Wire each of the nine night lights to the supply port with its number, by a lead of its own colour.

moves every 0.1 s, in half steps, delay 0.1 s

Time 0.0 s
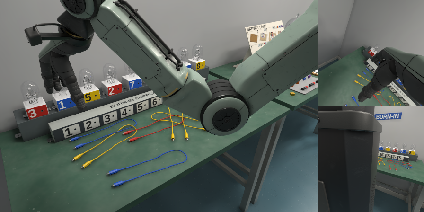C531 R446567369500600500424500565115t519487648i527625649m505626650r484626645e537565354

hold
Rm500498500
Ri497500500m500477498r500488501
Ri495500500m501448482r500451492
Ri493500499m502437455r502431465
Rm502456451r503443438
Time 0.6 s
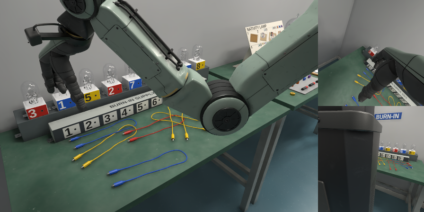C531 R446567369500600500424500565097t519487648i523624649m506583638r483589642e537565354

Rm502482467r504475447
Rm501496487
Rm500499493r500500492
Rt500501500i500503499m500500494
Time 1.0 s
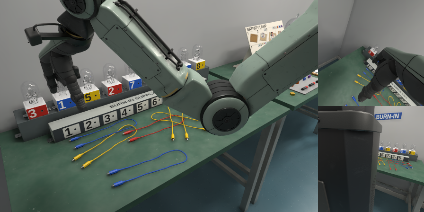C531 R446567369500600500424500565081t520487647i520621650m508552595r487548581e537565354

R511502508500502500500
R526504520499504501500t500504501i500501500
R547510538497506503500i500499500
R570514557496510504500t500503501i499500500
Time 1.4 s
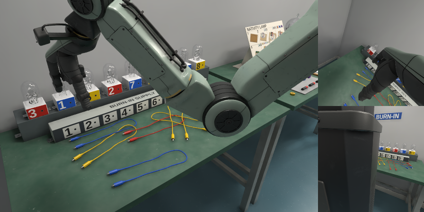C531 R450567372499600499426500567078t520490648i520621650m508552590r487548580e539567355

R584518571494514503500t500505500i500497500
R591520575494514503500t500506501i500494501
R594522575494514506500t500516503i501484503m500500497r500501497
R596524577494514506500t500501500i500499500m500500501r500501500
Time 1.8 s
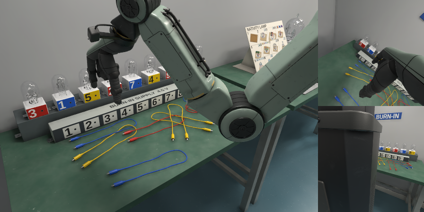C531 R471572389494600495434500575064t520499650i520612651m508553589r487548579e555579363

R596526577496514504500t500499499i500501499m500500501r500500501
R596526577496514504500t500499498i500503498
R595528577496516504500t500506499i500496499
R593528577496516504500t500508500
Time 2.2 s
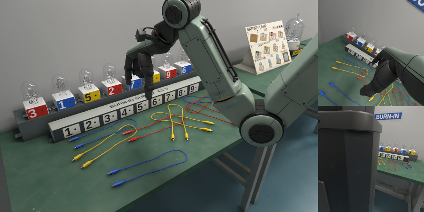C531 R490577404489599492441500581063t520501649i520612650m508552590r487548580e569585368

R593530577496514504500t500505500i500495500
R594532575497514503500t500504500i500494500
R593532574499514504500t500505499i500492498
R593534574497514506500i500495499
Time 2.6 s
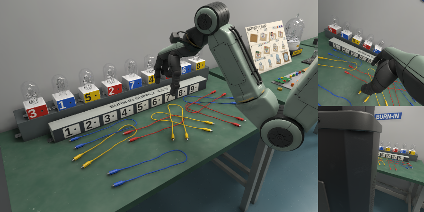C531 R511584421484598490451500587052t520508649i520604650m508552590r487548580e585590369

R591534573497516506500t500504496i500495493
R590534571497514506500t500505492i500495491
R590536571500514506500t500507487i501493487
R591540573500516506500t501507488i501496492
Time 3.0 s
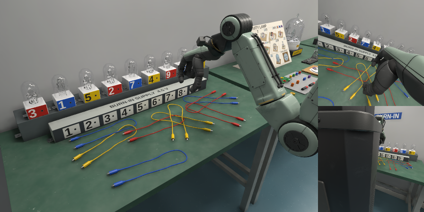C531 R531591437477597489460501592040t520516642i520595641m508552590r487548580e598593366

R590540571497514506500t501505490i501496492
R591542573499514504500t501505493i501496495
R590544574500516506500t501504496i501496497
R588544573500516506500i501496499
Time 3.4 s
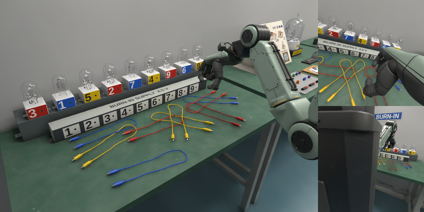C531 R551600454471595491470501595028t522523629i522589631m508552590r487548580e605593363

R587542568500514506500t500505500i500495500
R580540564500512506500t500508500i501495500
R566534553500510503500t500504500i501495500
R544524538501508501500t500502500i500495500
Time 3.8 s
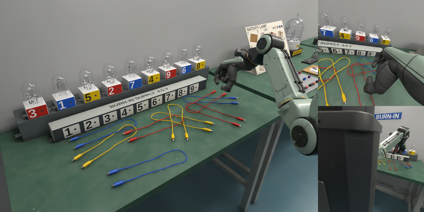C531 R569609468465593492480500598019t522530629i523583630m508552590r487548580e607593366

R524512521i500496500
R509504508501502499500t500502500
Rt500503500
Rt501502499i501496499m500500499r500500499
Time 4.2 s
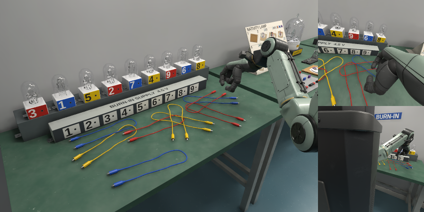C531 R574612473465593494482500598014t522533629i523579630m508552590r487548580e607593368

R499500499t501507497i502491497m500500497r500500497
Rt500501500i500501500m500500501r499500500
Ri499504501m500500501r500500501
R499500499
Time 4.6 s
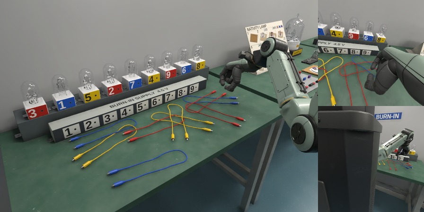C531 R574612472465593494483500598009t523536628i524575629m508552589r486548579e607593367

hold
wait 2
B500500501
B498500505
B496500512
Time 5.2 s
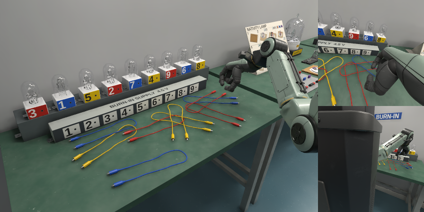C531 R574612472465593494482500598012t522535629i523578630m508552589r487548579e607593367

B495500519
B493500524
R499500499 B491500529
B490500535
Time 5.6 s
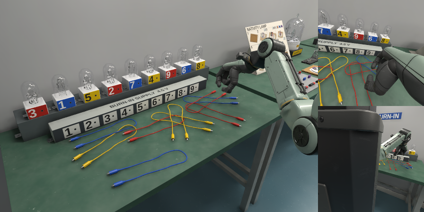C531 R569612468465593492477500597012t522535629i523578630m508552589r487548579e608593365

B489500540
B487499545
B485499550
R499500498 B484499553
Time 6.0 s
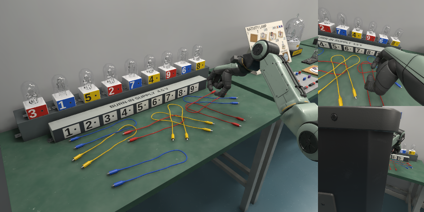C531 R558612457466593488466500594012t522535629i523578630m508552589r487548579e609593360

B483499555
B483499559
B482499563
B481499565
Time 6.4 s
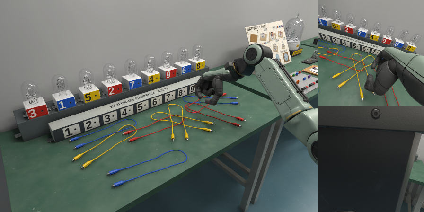C531 R545612440469593482450500587012t522535629i523578630m508552589r487548579e612593353

R500498500 B480499566
B480499567
B480499567
B480499567
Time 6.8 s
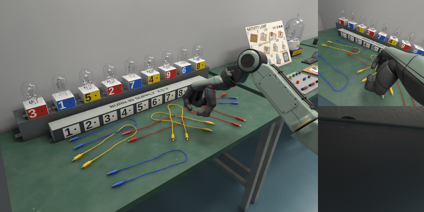C531 R534612417473593476433500574012t522535629i523578630m508552589r487548579e617593345

B480498567
B481498567
B481498564
B482499561
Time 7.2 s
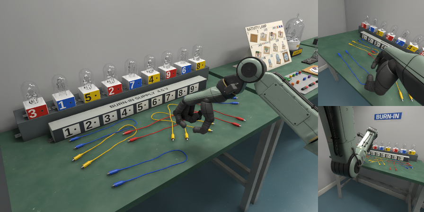C531 R527612391479593471419500559012t522535629i523578630m508552589r487548579e624593339

B482499558
B483499556
B485499553
B486499549
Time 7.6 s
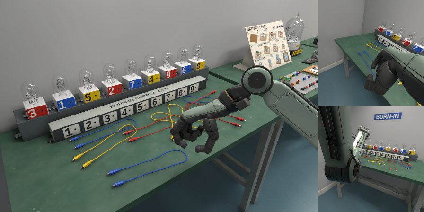C531 R526612368484593468410500543012t522535629i523578630m508552589r487548579e631593335

B487499544
B488499539
R499500502 B490499534
B492499528
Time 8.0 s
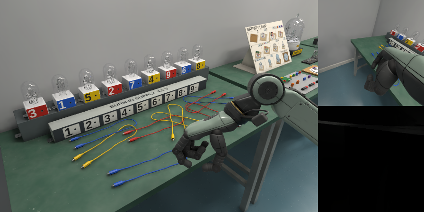C531 R528612351489593466405500530012t522535629i523578630m508552589r487548579e637593332

B493499523
B495499517
R501500503 B497499511
B499499506
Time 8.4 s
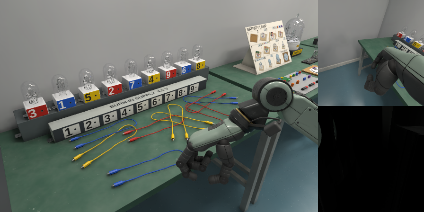C531 R530612341492593465403500522012t522535629i523578630m508552589r487548579e640593331

B502499500
B507499492
B513499484
B519499478
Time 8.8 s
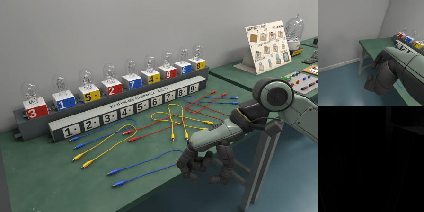C531 R529612343491593465403499524012t522535629i523578630m508552589r487548579e637593331

B524499472
R497502501 B529499467
B535498461
B539498454
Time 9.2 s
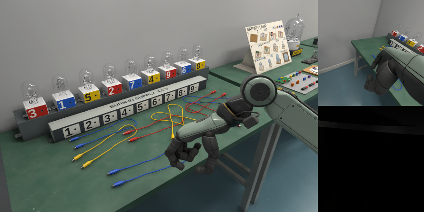C531 R520612353487593467406500534012t522535629i523578630m508552589r487548579e625593330

B542498449
B545498445
B548497441
B550497437
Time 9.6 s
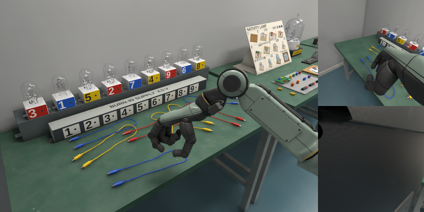C531 R507612372482593469413500549012t522535629i523578630m508552589r487548579e606593330

R500500502 B551497437
B551497437
B550497437
B549497439
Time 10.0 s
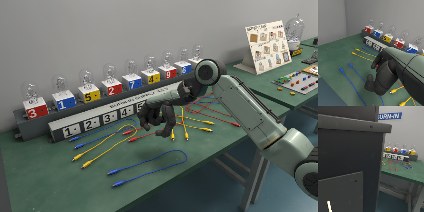C531 R497612393477593473423500564012t522535629i523578630m508552589r487548579e590593334

B547497441
B545497444
R500500500 B542498449
B538498455
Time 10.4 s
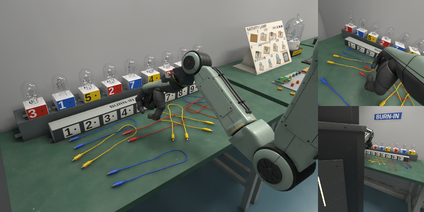C531 R491612420472593478439500579012t522535629i523578630m508552589r487548579e567593343

B533498459
B528499465
B523499474
R501498497 B518499480
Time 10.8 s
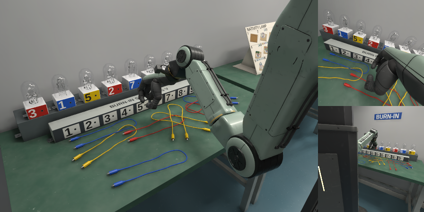C531 R489612436469593482449500586012t522535629i523578630m508552589r487548579e556593350

B512499486
R499500498 B505499493
hold
hold
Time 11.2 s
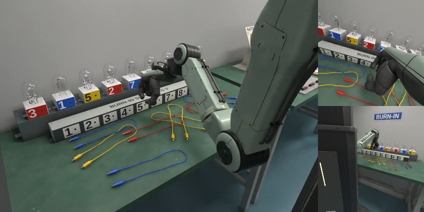C531 R488612441469593483452500588012t522535629i523578630m508552589r487548579e554593352

hold
hold
hold
hold
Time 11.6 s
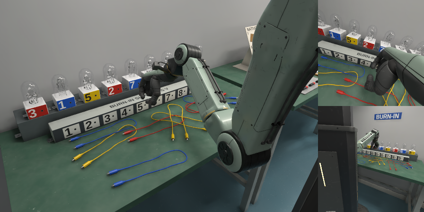C531 R489612441469593483452500588012t522535629i523578630m508552589r487548579e554593352

hold
hold
hold
B500500500 E497500
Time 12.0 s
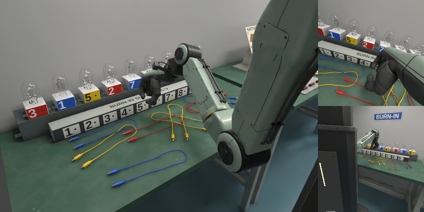C531 R489612441468593483452500588012t522535629i523578630m508552589r487548579e554593352

E479497
E449494
E419490
E403489
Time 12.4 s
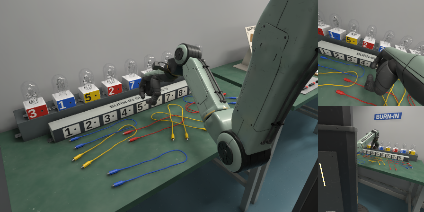C531 R489612441468593483452500588012t522535629i523578630m508552589r487548579e554593352

E408489
E433492
hold
hold
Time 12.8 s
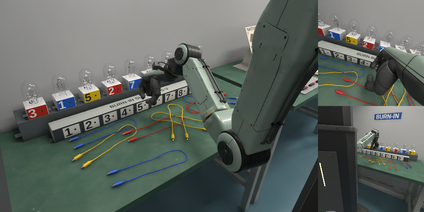C531 R489612441468593483452500588012t522535629i523578630m508552589r487548579e554593352

hold
hold
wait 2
R498502499
R495518492
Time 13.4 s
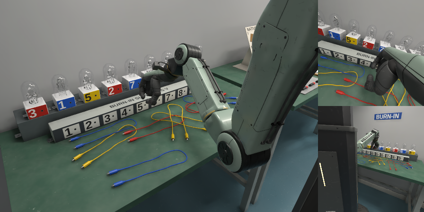C531 R489612441468593483452500588012t522535629i523578630m508552589r487548579e554593352

R490538486500498500500
R484560480500496500500
R481572474500494500500
R483562475
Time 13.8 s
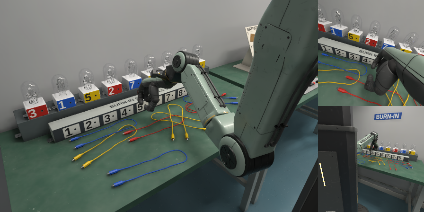C531 R487620438469593483451500587012t522535629i523578630m508552589r487548579e555593348

R489544484500498500500
R495522492
R498506499
hold
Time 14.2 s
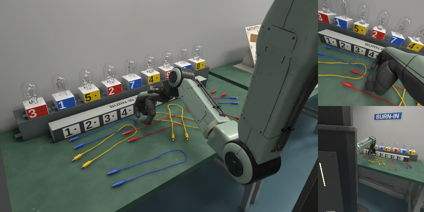C531 R484630434470593482449500586012t522535629i523578630m508552589r487548579e556594344

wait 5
R499498502
hold
R500500500
hold
R493504496
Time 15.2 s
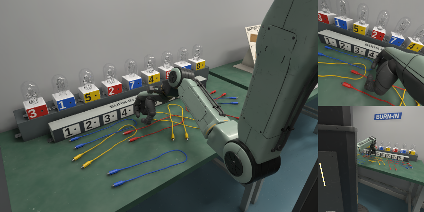C531 R484630435470593482449500586012t522535629i523578630m508552589r487548579e556594345

R478512486
R466520476
R454524468
R456528469499498502500
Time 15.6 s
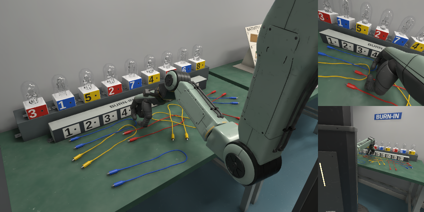C531 R480633432470594482449500586012t522535629i523578630m508552589r487548579e557594344

R466532476
R481532485
R492528495
R498520499
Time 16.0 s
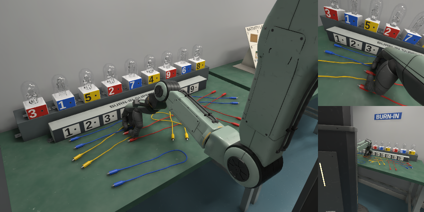C531 R472639426470593481448501585012t522535629i523578630m508552589r487548579e557594343

R501518498t500502500i500499500
Rt499505500i500495500
hold
Ri501495500
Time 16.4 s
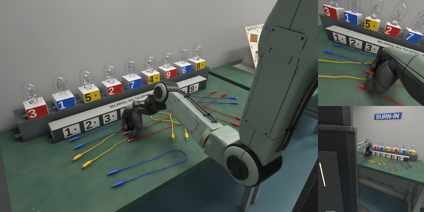C531 R472640427470593480448501585010t523536628i523577630m508552589r487548579e556594343

Ri501495500
Ri501495500
Rt498500501i500495500
Rt498501501i500495500
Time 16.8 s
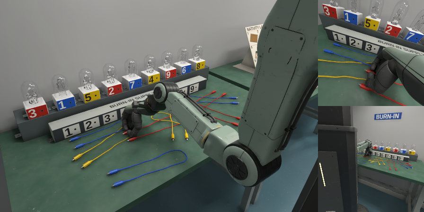C531 R472641427470593480448502585000t524542627i525570630m508552589r487548579e556594344

Rt499501500i500497499
Rt501504499i501496498m500500498r500500498
Ri501495498m500500497r500500497
Rt500505499i501495498m500500497r500500497
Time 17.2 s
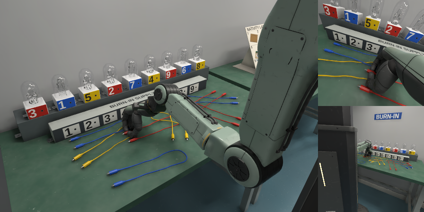C531 R472641427469593481448500585000t523542628i525568630m508552589r487549579e557594343

Ri501494498m500500497r500501497
Rt500506498i501494497m500500497
Ri501493497
R501504498500500500500t500507497r500500499
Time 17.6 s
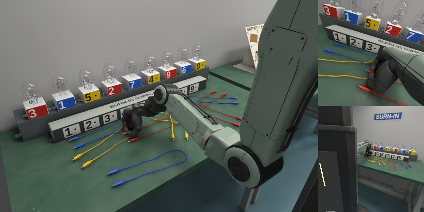C531 R472641427469593481448500585000t523543628i525567630m508553584r487549575e557594343

R501494498i501492497m500500499
R501480498t501508497i502491496r500500498
R500468500t502509496m500500498
R500464500t502510496i502490495m500500497r500501498
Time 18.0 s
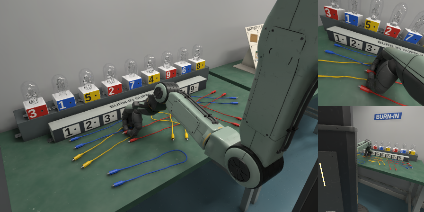C531 R472639426469593481448500586000t522543628i525567631m508553583r487549573e557594342

R500468500t501509496i501491495m500500496r500501497
R500474500r500501497
R500484500m500501497r500501497
hold
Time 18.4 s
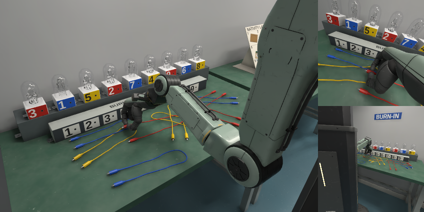C531 R472632426469593481448500585000t522543628i525567631m508553579r487551570e557594343

hold
hold
hold
R495494497500512500500m500501499r499500499
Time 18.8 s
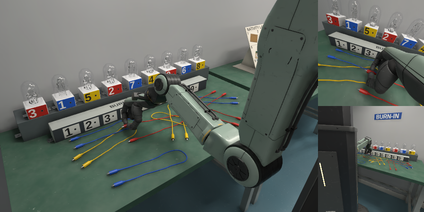C531 R472632426469593481448500585000t522543628i525567631m508554577r487551568e557594343

R490488494501526498500
R483482489501534498500t501510495i502490495m500500499
R480480487501542498500t501512494i502488493
R481478485501546498500t502514493i503486492
